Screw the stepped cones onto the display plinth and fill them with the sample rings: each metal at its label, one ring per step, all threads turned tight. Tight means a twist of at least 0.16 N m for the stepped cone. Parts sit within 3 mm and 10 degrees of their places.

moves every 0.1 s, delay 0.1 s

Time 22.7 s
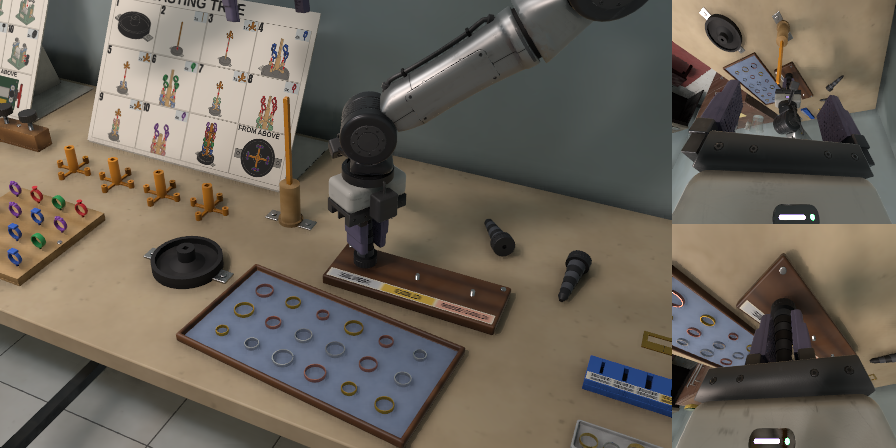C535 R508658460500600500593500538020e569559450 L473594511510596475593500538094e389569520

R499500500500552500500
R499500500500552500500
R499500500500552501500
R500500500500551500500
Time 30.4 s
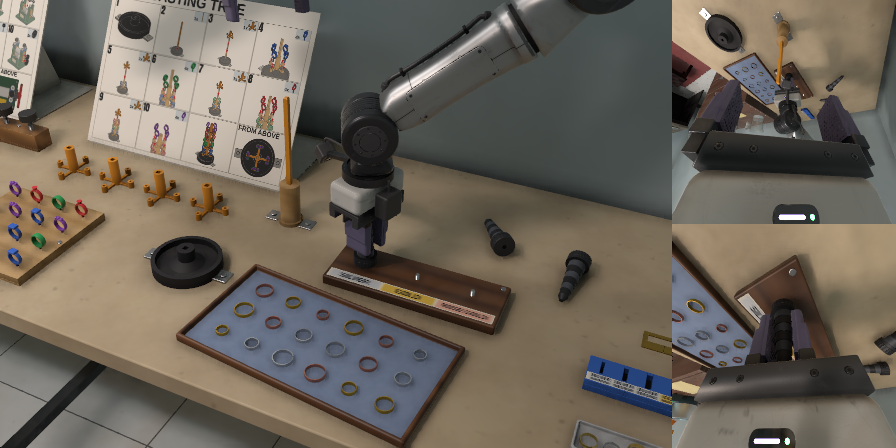C535 R508658460500600500581500558020e569558452 L473594511510596475593500538094e389569520

R500500500500552500500
R500500500500552500500
R500500500501551500500
R500500500501552500500
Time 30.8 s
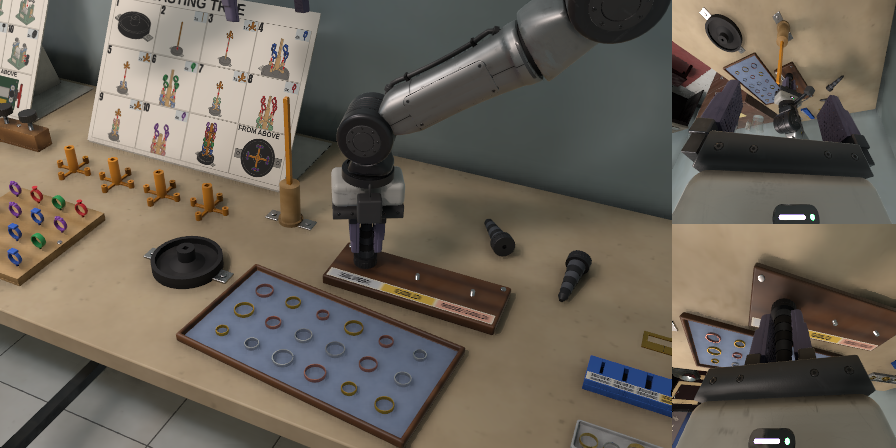C535 R508658460500600500599500483020e568561438 L473594511510596475593500538094e389569520

R500500500500552500500
R500500500500552500500
R500500500500551500500
R500500500500551500500
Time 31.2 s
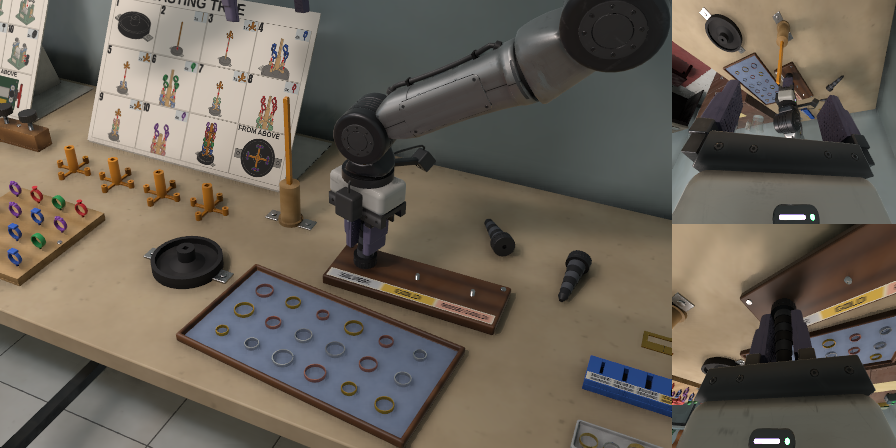C535 R508658460500600500557500418020e564564426 L473594511510596475593500538094e389569520

R500500500500552500500
R500500500500552500500
R500500500500551500500
R500500500500552500500
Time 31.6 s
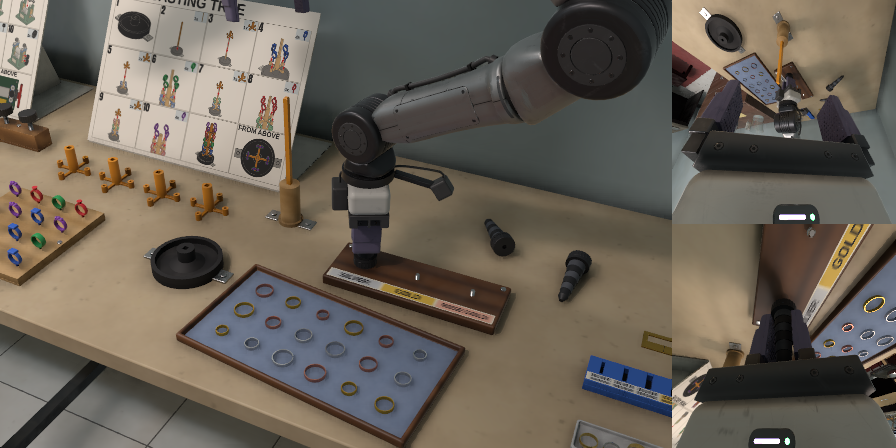C535 R508658460500600500482500402020e558566415 L473594511510596475593500538094e389569520

R500500500500552500500
R500500500500552500500
R499500500500551500500
R499500500500552500500
